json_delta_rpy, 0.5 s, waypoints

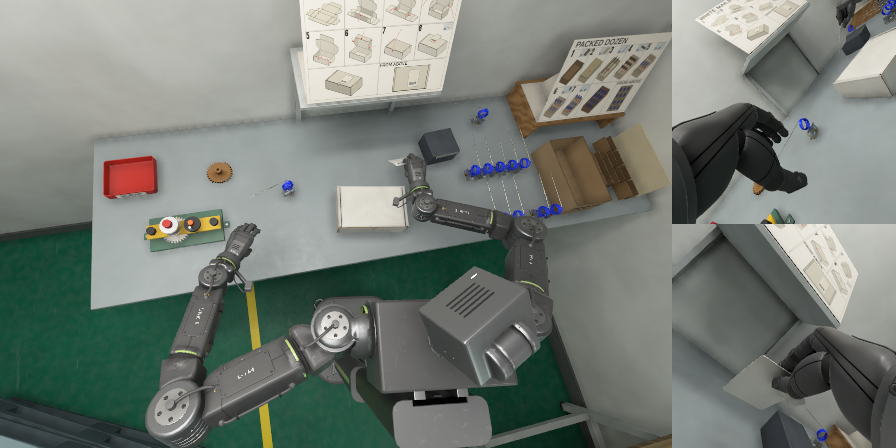R 616 -85 187, 69 1 -73, 72 7 69, 0, tips 12 33 104, 16 41 105, 3 43 104, -10 37 101, -23 40 92. L 342 419 193, 34 -14 -93, -86 36 -37, 50, tips 13 -8 105, 17 -71 105, 3 -71 105, -10 -71 102, -23 -73 92. Base. Camera 111 264 1133, 29 -10 -95, -4 -99 9

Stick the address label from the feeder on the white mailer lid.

{"right": {"position": {"x": -8.4, "y": 6.5, "z": 5.3}, "rotation": {"roll": -0.3, "pitch": -0.5, "yaw": 0.0}, "thumb": {"thumb_x": 2.7, "thumb_y": 15.4, "thumb_z": -6.1}, "index": {"index_x": 0.0, "index_y": -11.8, "index_z": -5.8}, "middle": {"middle_x": 0.7, "middle_y": -4.3, "middle_z": -2.4}, "ring": {"ring_x": 0.2, "ring_y": 0.8, "ring_z": 0.7}, "little": {"little_x": 0.0, "little_y": 0.8, "little_z": 0.0}}, "left": {"position": {"x": -8.4, "y": 6.6, "z": 0.0}, "rotation": {"roll": -0.3, "pitch": -0.4, "yaw": 0.0}, "thumb": {"thumb_x": 0.3, "thumb_y": -0.1, "thumb_z": 0.0}, "middle": {"middle_x": 0.3, "middle_y": -0.3, "middle_z": -0.3}, "ring": {"ring_x": 0.0, "ring_y": -0.1, "ring_z": 0.0}, "little": {"little_x": 0.2, "little_y": 0.2, "little_z": -0.3}}, "base": {"forward": -91.9, "left": 68.0, "turn_left": -0.2}}
